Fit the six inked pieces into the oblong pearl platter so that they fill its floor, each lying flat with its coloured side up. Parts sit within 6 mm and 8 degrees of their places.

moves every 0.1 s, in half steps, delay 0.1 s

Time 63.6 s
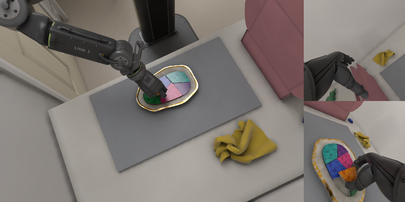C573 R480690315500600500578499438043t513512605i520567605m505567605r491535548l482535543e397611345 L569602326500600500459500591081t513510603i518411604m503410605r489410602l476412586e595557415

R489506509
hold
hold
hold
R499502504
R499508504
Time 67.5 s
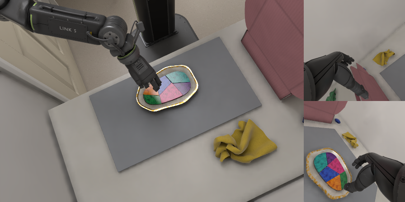C573 R478668316500600500566499425053t513507605i520572605m506572606r491533555l482533550e391604349 L569602326500600500459500591081t513510603i518411604m503410605r489410602l476412586e595557415

hold
hold
hold
hold
hold
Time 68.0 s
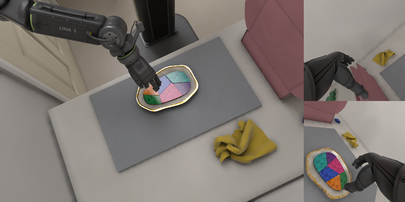C573 R478668315500600500566500425053t513507605i520572605m506572606r492533556l482533550e391604349 L569602326500600500459500591081t513510603i518411604m503410605r489410602l476412586e595557415

done
